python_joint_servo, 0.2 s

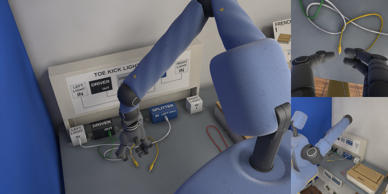R joints 118 4 -129 116 -46 11 -77, 599 82 58, -1 0 -100, 7 -100 0, 23, tips 0 -23 159, 15 22 160, -15 22 160. Torso joints 631. Base. Camera -168 310 1030, 73 -28 -63, -40 -91 -6
arm.servo_j([2.062, 0.063, -2.255, 2.023, -0.796, 0.199, -1.346])
arm.gripper.move(0.023)
arm.move_thumb(0.000, -0.023, 0.159)
arm.move_index(0.015, 0.022, 0.160)
arm.move_middle(-0.015, 0.022, 0.160)
torso.move(0.631)
base.move(0.000, 0.000, 0.000)

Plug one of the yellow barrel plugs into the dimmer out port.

arm.servo_j([2.033, 0.052, -2.274, 1.995, -0.787, 0.184, -1.396])
arm.move_index(0.015, 0.023, 0.160)
arm.move_middle(-0.015, 0.023, 0.160)
